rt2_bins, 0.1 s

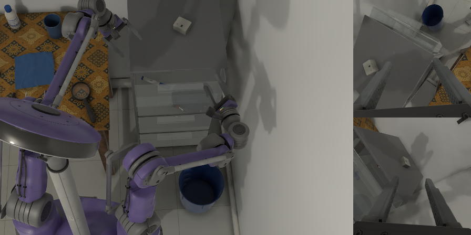R 429 -376 374, 89 40 -23, 42 -54 72, 52. L 551 -66 368, 0 -48 -87, -67 65 -36, 80. Camera -385 -280 1875, 41 1 -91, 10 -99 4

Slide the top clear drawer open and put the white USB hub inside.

0 127 129 120 120 123 135 89 134 122 125 134 118 119 0
